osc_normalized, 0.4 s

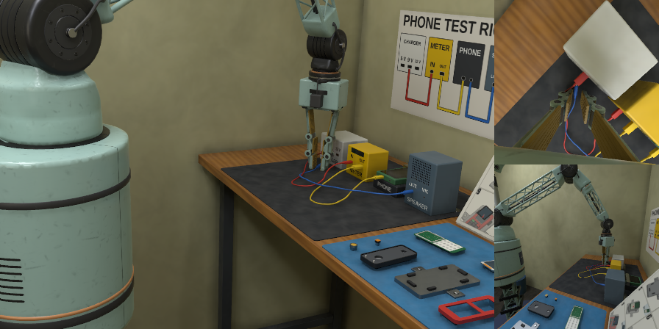R 826 -330 24, 0 0 -100, -19 -98 0, 23. Base. Camera -825 -620 523, 91 28 -30, 30 -95 3

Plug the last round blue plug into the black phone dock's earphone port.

[0.000, 0.000, 0.000, 0.000, 0.000, 0.000, 0.98, 0.000, 0.000, 0.000]
